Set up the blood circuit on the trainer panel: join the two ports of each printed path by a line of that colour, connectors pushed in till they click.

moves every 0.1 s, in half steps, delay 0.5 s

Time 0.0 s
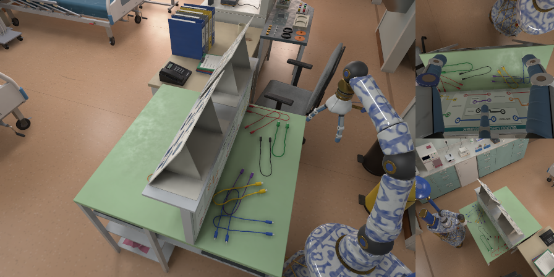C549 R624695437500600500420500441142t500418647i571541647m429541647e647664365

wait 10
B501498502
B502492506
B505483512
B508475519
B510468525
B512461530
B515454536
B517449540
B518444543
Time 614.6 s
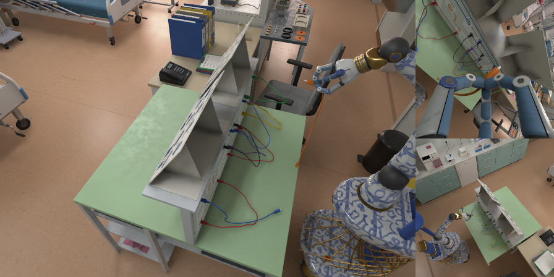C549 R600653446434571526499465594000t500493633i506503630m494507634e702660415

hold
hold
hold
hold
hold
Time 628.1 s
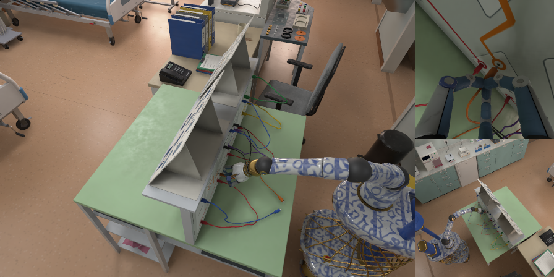C549 R523770421444577529505468595000t500492634i506503631m494507635e634699383

R495498501504498512500
R493500503504498512500
R500500500499500497500
hold
hold
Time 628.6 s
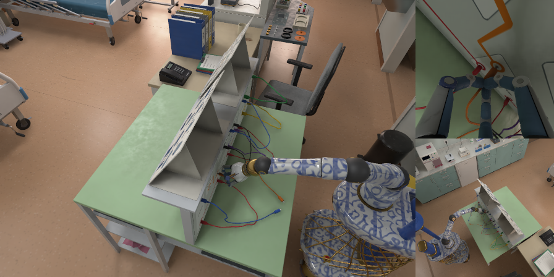C549 R521771422442576529506468595000t500492634i506503631m494507635e633699383

hold
hold
hold
R499500502501500503500
R500498500502500508500
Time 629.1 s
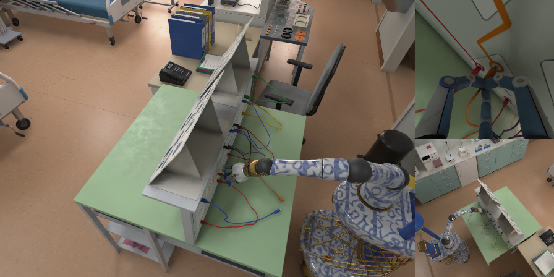C549 R521770422440574530506467594000t500492634i506503631m494507635e634699383

R500496500505498515500
R500496500506498517500
R498496499506498517500
R495496501
R491498504502500504500
R488500504
R485500505
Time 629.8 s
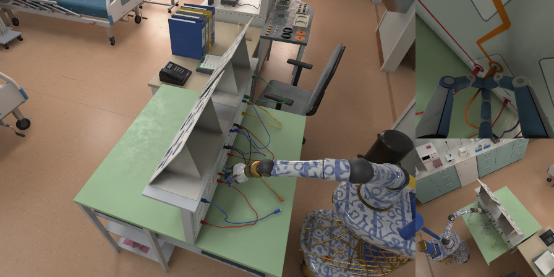C549 R521770422436570531508466594000t500492634i506503631m494507635e635698381

R484500507
R482500510
R479500511
R477500512
R474502512
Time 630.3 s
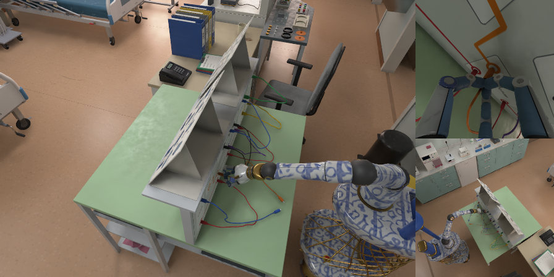C549 R521770422430564532510464593000t500492633i506503631m494507635e636697379

R473502514
R473504514
R470504515
R467504515
R496504502500500500500
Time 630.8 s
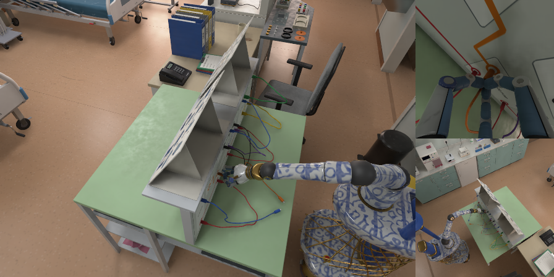C549 R520769421430564532510464593000t500492633i506503631m493507635e635698380

hold
hold
hold
hold
hold
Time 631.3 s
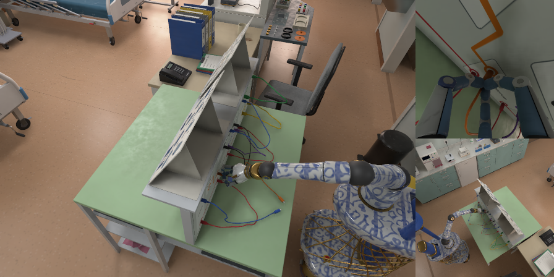C549 R519769422431564532510464593001t500491633i505503630m491506634e634699380

hold
hold
hold
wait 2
R495502504
R496504507501500503500
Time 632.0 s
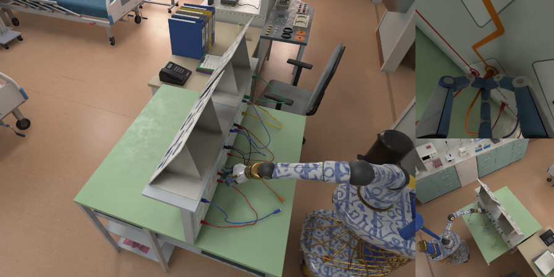C549 R519770422431564532510464593000t500492634i505503630m492507635e635699380

R496506507
R491504507
R489502507
R486502508
R483502509
R480502509
R477502512
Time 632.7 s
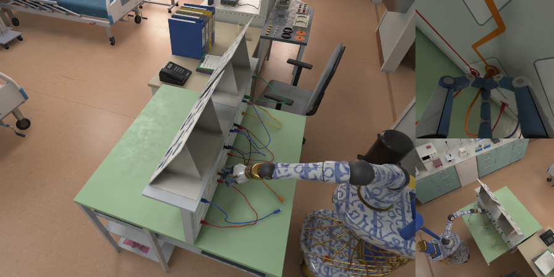C549 R519770422430563532510464593000t500492634i505503630m493507635e635699380

R474502512
R469500512
R495504501500500500500
R496502502
R495504504500500500500
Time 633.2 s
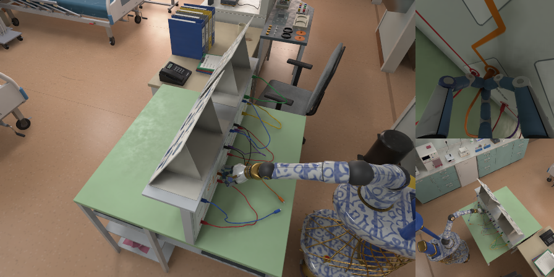C549 R519770423430564532510464593000t500492633i505503630m492507634e634700381

R492502505
hold
hold
R492500505i487492488
R496500502t500513490i489494490m517487483
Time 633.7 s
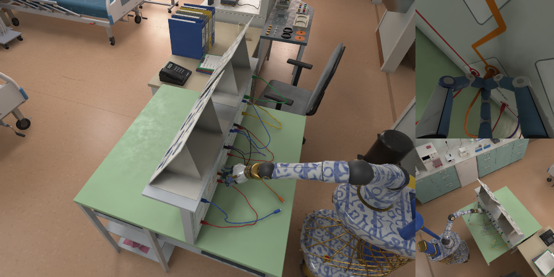C549 R519770423430564532510464593000t500492633i505503630m493507635e634699381

R501500503t500503495i498499497m507494492
R504500500t500493499i508504501m495501497
R508500498t500489499i511506502m491503498
R512498496500500500500t500489500m489504499
R515496495500498500500t500494500i506504502
R520492493500496500500m497501501
R527488490501494498500t500501500
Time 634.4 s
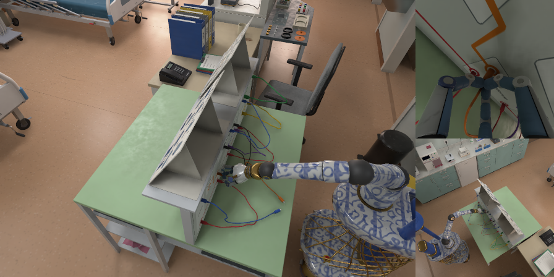C549 R519770423430563532510464593002t500490632i506503630m493506633e635698381

R541484485497492493500
R555484482494486487500
R566490483492478474500
R569496483489472463500
R559498487490470459500
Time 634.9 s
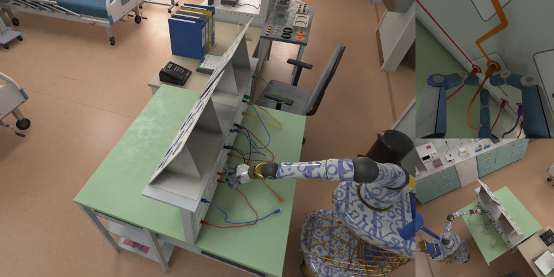C549 R523769421429563531508464593023t500480632i516509632m483510632e637695380

R548498489491470457500
R545502492493466456500
R545504494497462463500
R551506493498454476500
R555506493500448488500
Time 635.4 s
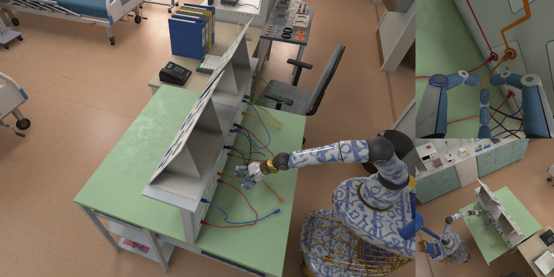C549 R541767416443581512479472594022t500481632i516509632m483509633e648679394

R556506496500448496500
R549508497499448497500
R537510501498446499500
R530508504500446500500
R527508505501446498500
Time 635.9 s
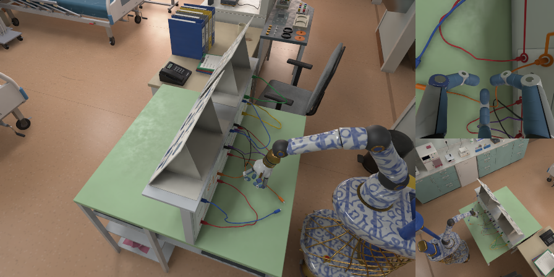C549 R554768413465593495443483580022t500481632i516509632m483509633e649678403

R528508503501448498500
R532508501500448500500
R535508500498446499500
R532508501498446499500
R526508504500448500500
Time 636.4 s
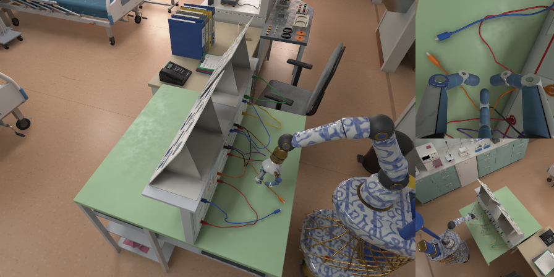C549 R565770413472594479411483542022t500481632i516509632m483509633e654674413

R519508507501448498500
R515508507501446498500
R509510508500446500500
R509510508497448501500
R516516505489450498500
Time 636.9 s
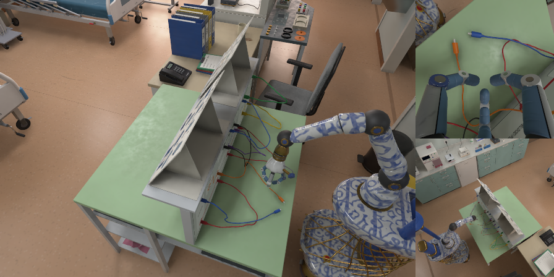C549 R574773413486594468402483493022t500481632i516509632m483509633e654675420

R521524501481454496500
R522536499477458496500
R524546496476460493500
R523552493481466493500
R517556491487472495500
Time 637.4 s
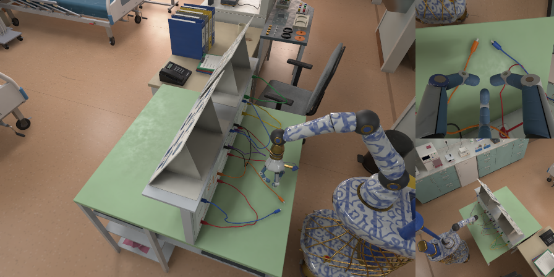C549 R579775415503593464418482446022t500481632i516509632m483509633e650680425

R514550492495478497500
R511538493500484500500
R508520495500492500500
hold
hold
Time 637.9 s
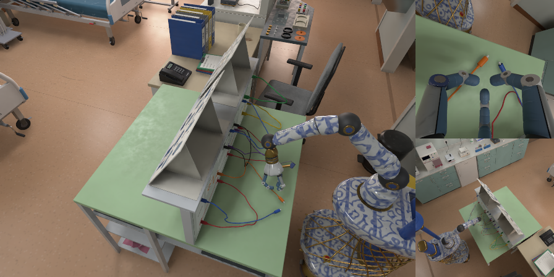C549 R585787413524584451442473424022t500481632i516509632m483509633e641692434

hold
hold
R504502498
R506504494502500501500
R506504494
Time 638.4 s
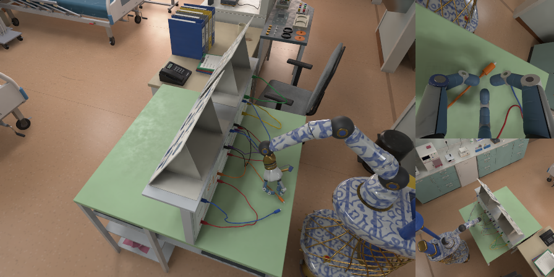C549 R588794412530583453449472418022t500481632i516509632m483509633e637698435

R506504494
R506504494
R507504492
R509504493
R508504495
R505504496
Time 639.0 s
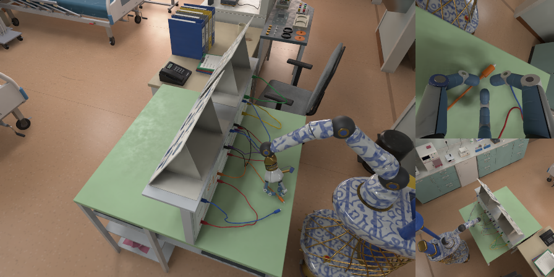C549 R589795411530583453449472418022t500481632i516509632m483509633e638697435

R502506497
R501506498
R500506500
R500506500
R500506500
